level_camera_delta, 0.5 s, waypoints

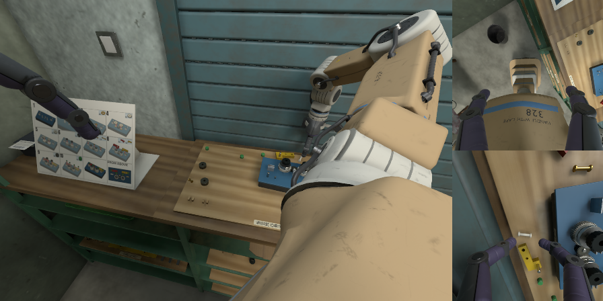R 313 473 559, 0 100 -1, -47 -1 -88, 38, tips 0 -27 146, 0 27 146. L -189 106 102, 0 100 0, 58 0 81, 126, tips 0 75 146, 0 -74 147. Base. Head -54 40. Camera 543, 0 65 76, 100 0 0

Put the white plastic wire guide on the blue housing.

R502507505500510500501t500500500i500500500 L500500500500500500500 B500500500 E500500
